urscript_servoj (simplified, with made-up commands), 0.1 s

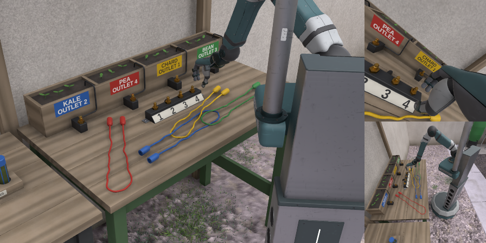R joints -39 47 111 -26 4, 509 382 952, 12 14 -98, 80 57 18, 36, tips 14 21 124, 21 73 125, 4 72 125. Torso joints 767. Base. Camera -1127 362 1783, 85 5 -53, 6 -100 1
servoj([-0.6746, 0.8287, 1.9401, -0.4550, 0.0660])
rq_move(159)
set_thumb([0.014, 0.021, 0.124])
set_index([0.021, 0.073, 0.125])
set_middle([0.004, 0.072, 0.125])
set_torso([0.767])
set_base([0.000, 0.000, 0.0000])

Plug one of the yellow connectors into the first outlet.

servoj([-0.6109, 0.8725, 1.8637, -0.4105, -0.2085])
rq_move(158)
set_thumb([0.015, 0.021, 0.124])
set_index([0.021, 0.073, 0.126])
set_base([0.000, 0.000, 0.0003])
